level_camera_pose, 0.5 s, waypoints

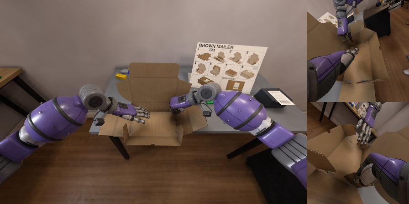R 118 487 350, 2 98 18, -99 -1 17, 0, tips 15 41 124, 16 53 125, 6 45 63, -10 43 56. L -117 465 267, -10 99 -7, -90 -11 -42, 29, tips 55 -104 75, 27 -143 97, 4 -153 102, -18 -145 97. Base. Head 0 49. Camera 1370, 0 75 66, 100 0 0
R529622337502598518401499517000t500500500i500500500m500500500r500500500 L471616317490599493410489458029t500500500i500500500m500500500r500500500 B500500500 E500500

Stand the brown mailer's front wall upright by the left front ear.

R530624337503599517401500517000t503521491i504479490 L462619317519598507405520476029m499501501
